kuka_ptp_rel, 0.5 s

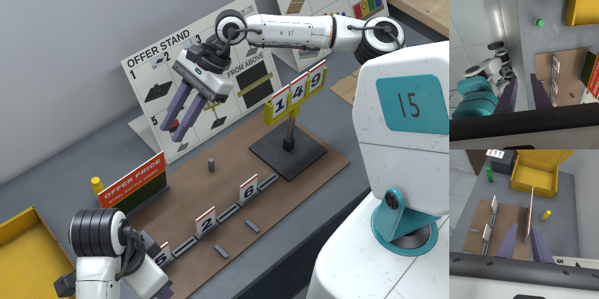R joints 109 20 -100 64 -47 64 -48, 588 20 249, 10 62 -78, 99 -9 5, 30. L joints 123 73 -86 112 -54 109 -44, 330 295 287, -2 -23 -97, 100 -8 0, 30. Torso joints 351. Base. Camera -25 497 1146, 43 -45 -78, -73 -68 -1

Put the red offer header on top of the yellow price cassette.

R: PTP_REL {A1 -7.32, A2 -8.14, A3 1.96, A4 -8.53, A5 -0.55, A6 -5.82, A7 -4.10}
L: PTP_REL {A1 0.04, A2 -0.02, A3 0.02, A4 0.06, A5 0.04, A6 0.00, A7 0.09}
